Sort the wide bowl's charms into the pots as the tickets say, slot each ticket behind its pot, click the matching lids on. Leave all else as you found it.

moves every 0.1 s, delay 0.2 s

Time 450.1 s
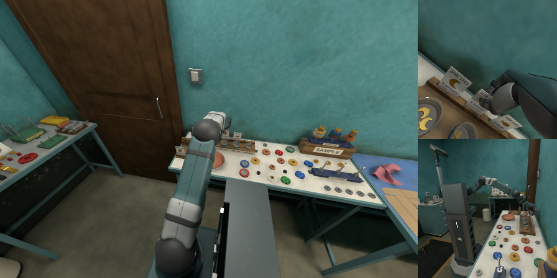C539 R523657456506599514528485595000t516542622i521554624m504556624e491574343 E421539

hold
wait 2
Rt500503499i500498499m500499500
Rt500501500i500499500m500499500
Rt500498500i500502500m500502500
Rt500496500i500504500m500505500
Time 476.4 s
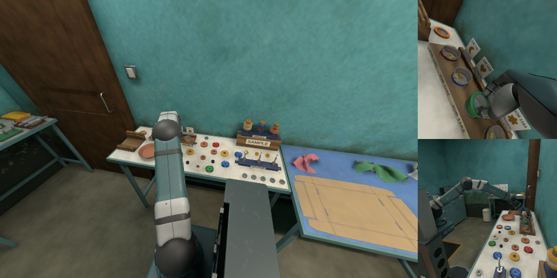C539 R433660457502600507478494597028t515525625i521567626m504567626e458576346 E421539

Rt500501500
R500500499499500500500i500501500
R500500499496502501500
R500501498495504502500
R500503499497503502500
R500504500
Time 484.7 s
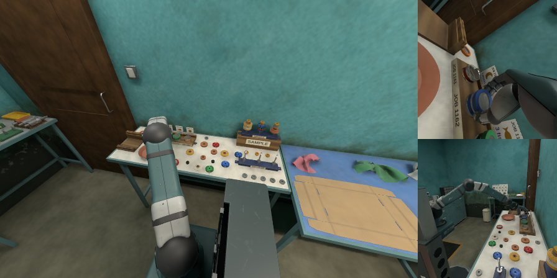C539 R412662461511593534446476581051t515514624i521580625m504580625e449579346 E421539

R499502503490500497500
R499502503490500497500
R500501502492500497500
R500501501
R500502500
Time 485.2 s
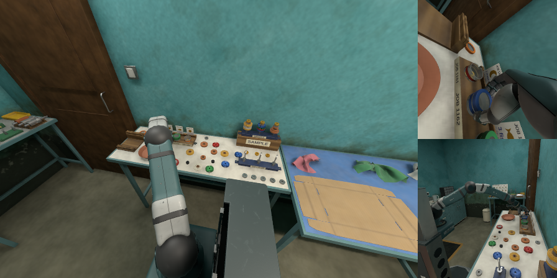C539 R412663462515597521445490583051t515514624i521580625m504580625e448584349 E421539

R500501500500500500500
R500501500
hold
hold
Rt500511499i499493499m500496499
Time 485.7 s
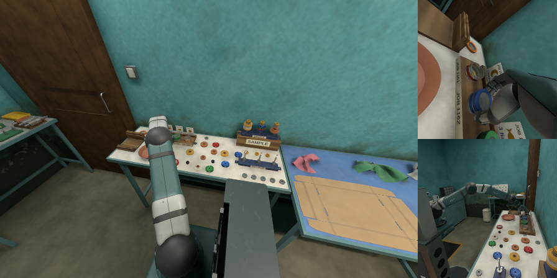C539 R412664462516597519445492583052t515514624i521580625m504580625e448585350 E421539

R500500500t500504500i500498500m500499500
Rt500499500i500501500m500501500
Rt500497500i500503500m500503500
R500500500t500496500i500505500m500505500
hold
Rt500497500i500502500m500502500
hold
Rt501499500
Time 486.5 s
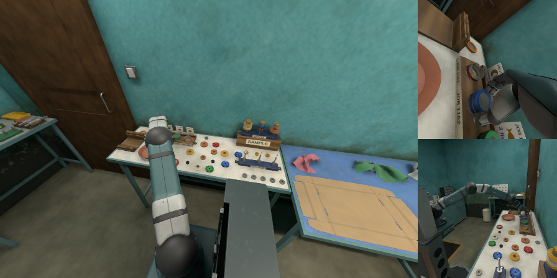C539 R412664462516597519445492583061t514509624i521585625m504585626e448585350 E421539

R500499500
R500497500
R500493500
R500490500
R500493500
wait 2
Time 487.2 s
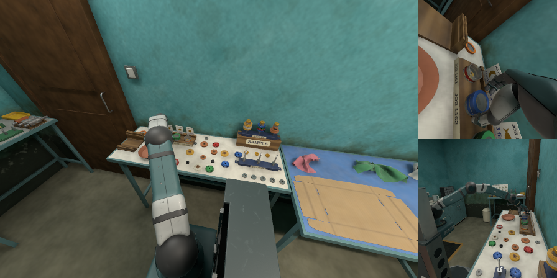C539 R412661462516597519445492583062t515508624i521585625m504586626e448584349 E421539

Rt500506500i500494500m500494500
Rt500512500i500488500m500488500
Rt500512500i500488500m500488500
Rt500511500i500488500m500487500
Rt500510500i500494500m500494500
Rt500503500i500494500m500494500
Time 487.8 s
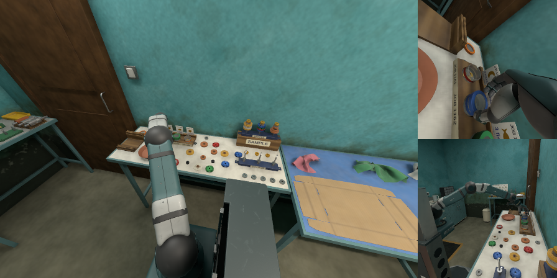C539 R412660462516597519445492583040t515519625i521574626m504574626e448584349 E421539

Rt500500499i500499499m500499499
Rt500504499i500496499m500498499
Rt501510497i499494498m500498498
Rt501513497i499493498m500497499
hold
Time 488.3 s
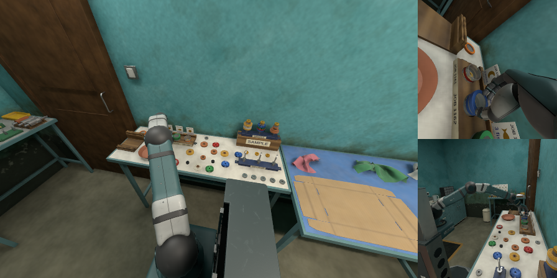C539 R412660462516597519445492583029t515523624i521566625m504567625e448584349 E421539

hold
R499501501
hold
hold
hold
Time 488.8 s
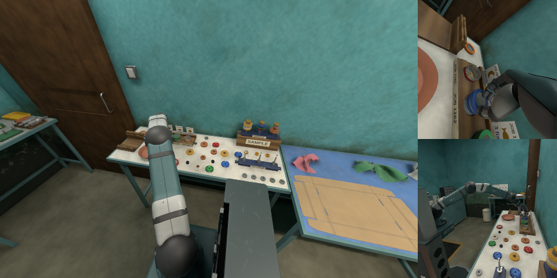C539 R412660462516597519445493583021t515527623i520560623m504565624e448584349 E421539

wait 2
Rt502508498
hold
R499502501500501501500
R499502501497505504500
R500501502494510507500
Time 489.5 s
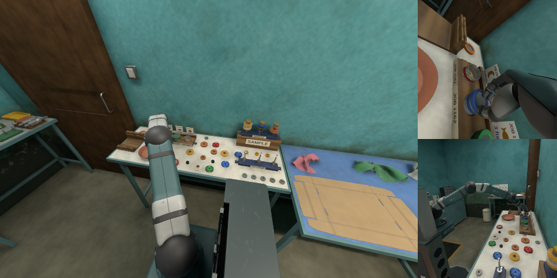C539 R412660462516597519445493583020t514527623i520560623m504565624e448584349 E421539

R500501503494512509500
R500502502494513509500
R501502502493513508500
R501502502494512507500t501506499
R500504501497508505500
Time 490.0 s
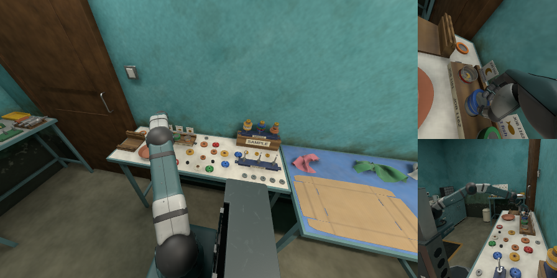C539 R412660461505600506463496593019t515528623i520560623m504565624e449587351 E421539

R500506501499503502500
R500507501i500501501
R500508501t502506499
R500509501t502505499i500502501m500501500
R500511501
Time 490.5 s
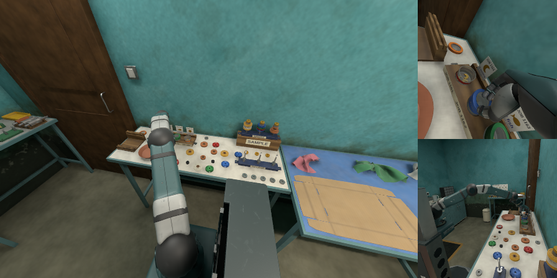C539 R412661461499600501472499596021t514527623i520560623m504564624e449588352 E421539

R500513501t502504499
R500515501t502505499
R500517501t502507499i500501501
R500519501t502509498i500501500m500501501
R500521501
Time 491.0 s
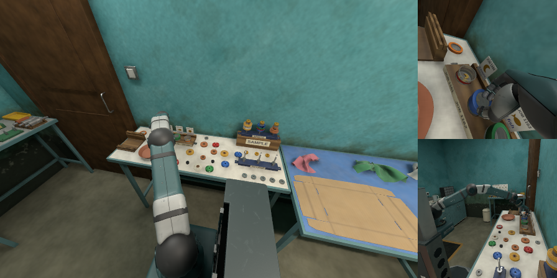C539 R412662462499600503472497596021t514525623i520559623m504564623e448588353 E421539

R499503502
hold
hold
hold
hold
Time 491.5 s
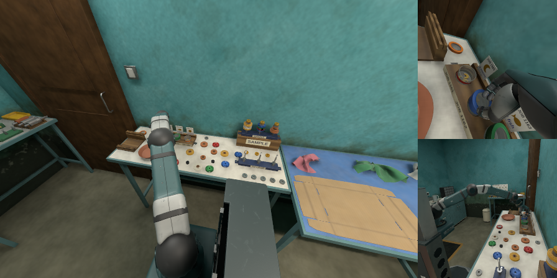C539 R412662461499600501472499596022t514525623i520561623m504564624e449588352 E421539

hold
R500499501
R500492501t502502500i501506502m500506501
R500481502t501489502i501518503m500516502
R503472501t501478501i501525502m500517501
R516467503500502500500t500479501i500521501m500517501
